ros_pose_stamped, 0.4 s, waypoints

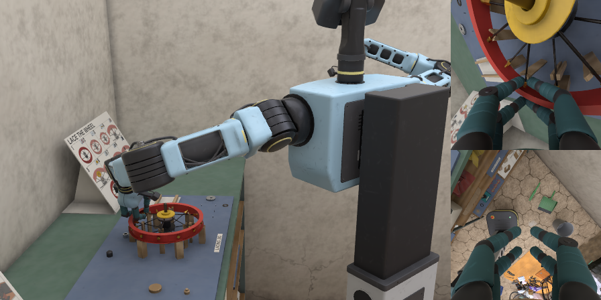R 332 -340 333, 0 0 -100, 0 -100 0, 13, tips 19 -14 131, 19 15 131, -19 15 131, -19 -14 131. L 528 351 86, 40 -37 -84, -44 72 -53, 1, tips 18 8 131, 19 -9 131, -19 -7 130, -19 6 130. Base. Camera -688 904 683, 77 -56 -30, -59 -81 -2
right_pose: {position: {x: 0.3322, y: -0.3403, z: 0.3331}, orientation: {x: -1.000, y: -0.002, z: 0.001, w: 0.001}}
right_gripper: {position: 0.0128}
right_thumb: {thumb_x: 0.0190, thumb_y: -0.0144, thumb_z: 0.1307}
right_index: {index_x: 0.0186, index_y: 0.0145, index_z: 0.1310}
right_middle: {middle_x: -0.0186, middle_y: 0.0147, middle_z: 0.1306}
right_ring: {ring_x: -0.0186, ring_y: -0.0140, ring_z: 0.1306}
left_pose: {position: {x: 0.5283, y: 0.3507, z: 0.0861}, orientation: {x: -0.277, y: 0.917, z: -0.247, w: 0.145}}
left_gripper: {position: 0.0013}
left_thumb: {thumb_x: 0.0184, thumb_y: 0.0082, thumb_z: 0.1306}
left_index: {index_x: 0.0186, index_y: -0.0092, index_z: 0.1313}
left_middle: {middle_x: -0.0186, middle_y: -0.0068, middle_z: 0.1298}
left_ring: {ring_x: -0.0186, ring_y: 0.0064, ring_z: 0.1299}
base: {forward: 0.0000, left: 0.0000, turn_left: 0.000}

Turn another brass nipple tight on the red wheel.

right_pose: {position: {x: 0.3323, y: -0.3399, z: 0.3332}, orientation: {x: -1.000, y: -0.003, z: 0.001, w: 0.000}}
right_thumb: {thumb_x: 0.0191, thumb_y: -0.0137, thumb_z: 0.1308}
right_index: {index_x: 0.0186, index_y: 0.0141, index_z: 0.1310}
right_middle: {middle_x: -0.0186, middle_y: 0.0138, middle_z: 0.1305}
left_pose: {position: {x: 0.5283, y: 0.3509, z: 0.0865}, orientation: {x: -0.275, y: 0.919, z: -0.242, w: 0.144}}
left_gripper: {position: 0.0062}
left_thumb: {thumb_x: 0.0184, thumb_y: 0.0103, thumb_z: 0.1304}
left_index: {index_x: 0.0186, index_y: -0.0110, index_z: 0.1310}
left_middle: {middle_x: -0.0186, middle_y: -0.0087, middle_z: 0.1295}
left_ring: {ring_x: -0.0186, ring_y: 0.0083, ring_z: 0.1296}
